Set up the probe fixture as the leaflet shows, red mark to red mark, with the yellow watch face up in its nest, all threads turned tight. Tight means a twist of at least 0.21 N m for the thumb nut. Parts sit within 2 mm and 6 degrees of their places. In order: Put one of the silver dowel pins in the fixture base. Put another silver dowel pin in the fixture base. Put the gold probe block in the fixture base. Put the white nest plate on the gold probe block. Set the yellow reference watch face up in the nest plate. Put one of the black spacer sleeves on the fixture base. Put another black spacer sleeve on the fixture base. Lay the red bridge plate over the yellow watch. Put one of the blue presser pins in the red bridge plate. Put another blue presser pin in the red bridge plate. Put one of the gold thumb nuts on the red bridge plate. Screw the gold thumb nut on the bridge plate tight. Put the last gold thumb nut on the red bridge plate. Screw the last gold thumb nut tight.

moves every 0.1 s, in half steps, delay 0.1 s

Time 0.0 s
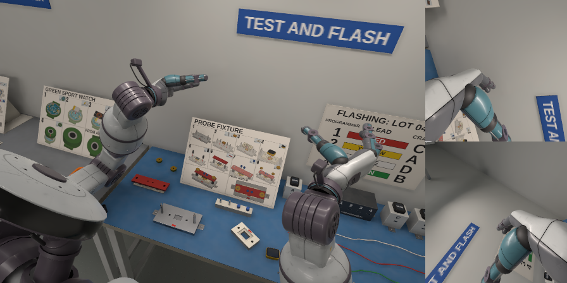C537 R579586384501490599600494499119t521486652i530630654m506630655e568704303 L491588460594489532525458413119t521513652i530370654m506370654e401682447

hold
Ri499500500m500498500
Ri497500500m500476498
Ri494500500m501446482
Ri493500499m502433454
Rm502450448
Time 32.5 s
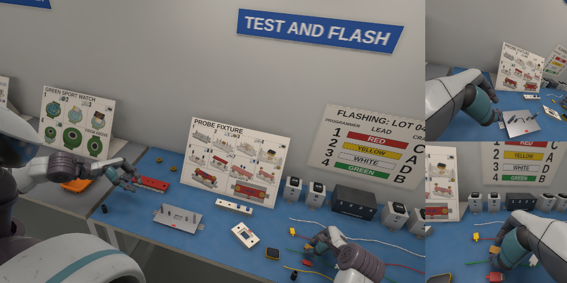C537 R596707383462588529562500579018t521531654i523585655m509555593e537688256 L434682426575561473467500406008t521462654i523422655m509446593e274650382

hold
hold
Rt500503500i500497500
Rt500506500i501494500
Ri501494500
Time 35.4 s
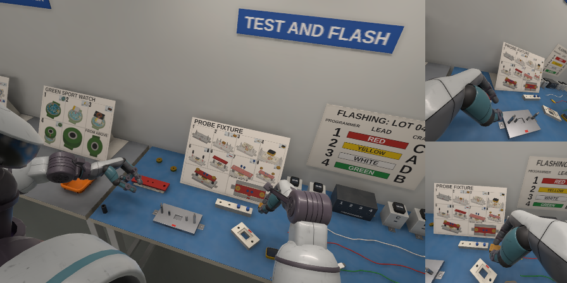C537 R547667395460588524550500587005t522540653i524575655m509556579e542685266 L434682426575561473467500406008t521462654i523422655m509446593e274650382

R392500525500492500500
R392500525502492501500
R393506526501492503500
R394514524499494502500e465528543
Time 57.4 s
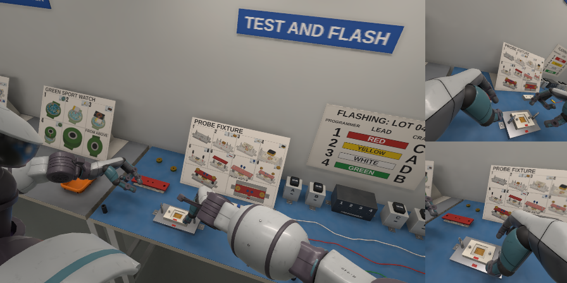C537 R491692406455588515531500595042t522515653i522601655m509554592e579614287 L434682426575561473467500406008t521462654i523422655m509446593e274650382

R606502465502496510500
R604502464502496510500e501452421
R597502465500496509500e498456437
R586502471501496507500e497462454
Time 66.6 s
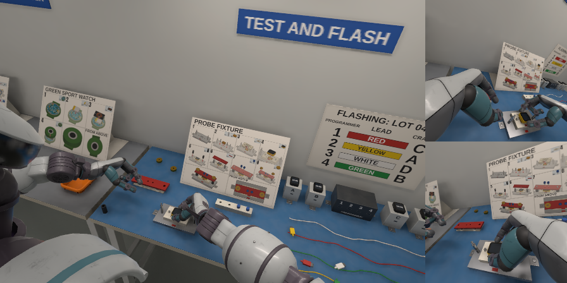C537 R476701412432570522534504594018t522531653i523584655m509555582e574638287 L434682426575561473467500406008t521462654i523422655m509446593e274650382

hold
R500504500t501506499i501495499m500500501
Rt501507499i501494499m500501500
Rt501508499i501493499m500501498
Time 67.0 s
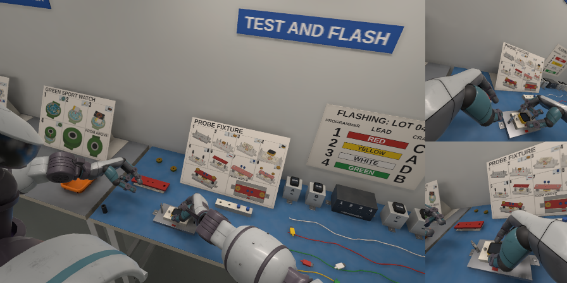C537 R476702412432570522534503594018t522530653i523584655m509554583e574638286 L434682426575561473467500406008t521462654i523422655m509446593e274650382

Rt501509498i501492498m500501497
Rt501510498i501491498m500500497
Rm500500498
hold
R497504501
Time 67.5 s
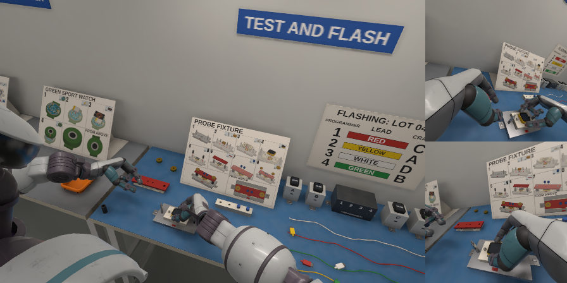C537 R476702412432570522534503594018t522531653i523583655m509555579e574638286 L434682426575561473467500406008t521462654i523422655m509446593e274650382

hold
hold
hold
R498504499t500505499i500495499 L474506499t500503500i499497500
Rt500501500i500499500 L449512496500498500500t500506500i499494500
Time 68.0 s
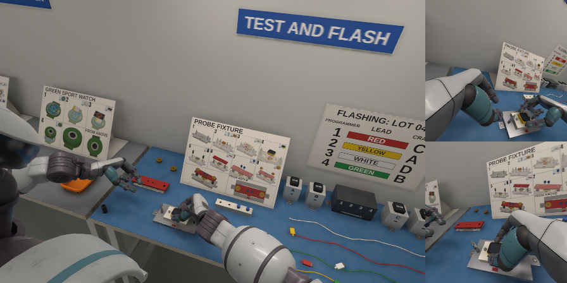C537 R476702412432570522534503594018t522531653i523583655m509556579e574638287 L434682426575561473467500406008t521462654i523422655m509446593e274650382

Rt500499500i500501500 L441514495e456420482
L449514496e464426488
Rt500499500i500501500 L454512499e471436487
Ri499502500 L455514497e473452477
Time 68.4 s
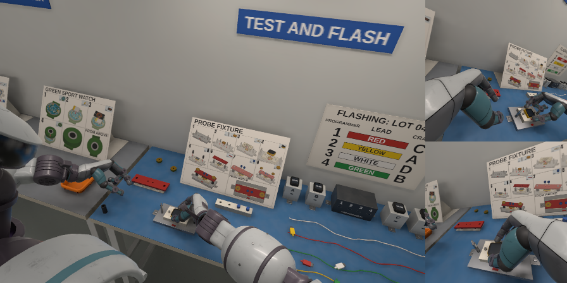C537 R476702412432570522534503594020t522530653i523584655m509556579e574638287 L423684425575561474468500405016t521467654i523416655m509446593e266636379

Rt500495500i499507500m500500501 L454512494e475464469
R500502500t500495500i498510500m500499506 L452512495502500501500e475468464
R500502500i498511500m500500507 L453512498e477466468
Rm500500507 L454512499e479462473
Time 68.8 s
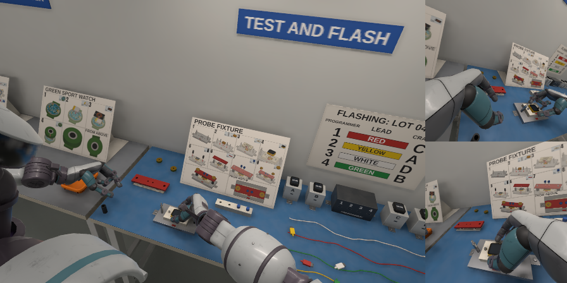C537 R476702412432570522534503594027t522525653i522591654m509555583e574638287 L412687424575561475468501405017t521468654i523416655m509446593e261628372

Rt500499500i500500501m499500507 L455512497
R503494499i500498500m499499506 L454512494
R505482498i500497500m500499505 L454510494
R508478497m500500502 L453512496
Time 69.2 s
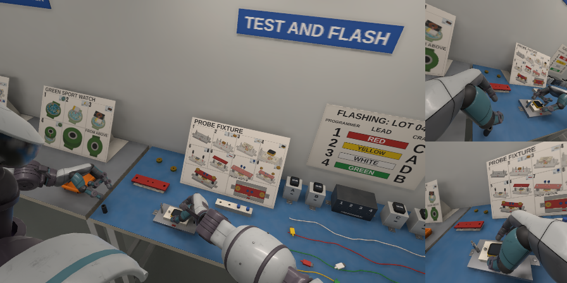C537 R476701412432570522534504594029t522524653i522593655m508554591e574638287 L403689424575561475468501405017t521468654i523416655m509446593e257620367

R508478497500502500500i500499500m500500501 L455512497499500502500
R511476496 L455514497
R522456490504508502500 L455512497
R537436486505514502500e511470452 L458512496
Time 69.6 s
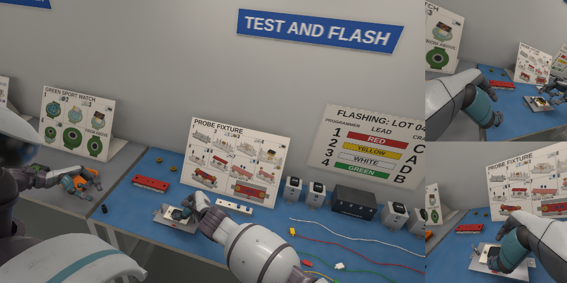C537 R478696411432570523535504593029t522524653i522592655m508554592e575635285 L393692423575561475468500405017t521468654i523416655m509446593e254610364

R554428478506518505500 L471508496500500500500
R566432475506520505500 L487504499
R582460469506520505500 L497502501
R592484467506520507500
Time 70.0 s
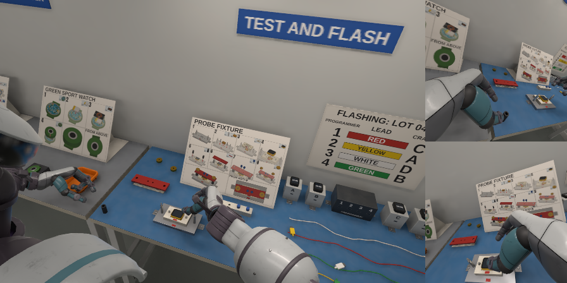C537 R490682407434567535548500588029t522524653i522592655m508554592e577629272 L388693423575561475468500405017t521468654i523416655m509446593e254603363

R597500465504520506500e497468415
R595502466504520506500e495466425
R579502472504516506500
R557502480503512503500
